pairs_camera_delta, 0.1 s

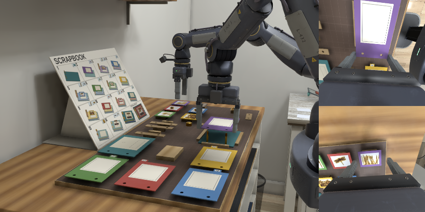R 92 -50 1614, -1 98 22, 33 -20 92, 92. L 169 60 1116, -2 97 22, 94 9 -32, 94. Base. Camera 374, 1 -97 -22

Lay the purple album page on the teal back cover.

L: position x=+0 y=+4 z=+0 grip=-10 | base forward=+0 left=+0 turn_left=+0.0
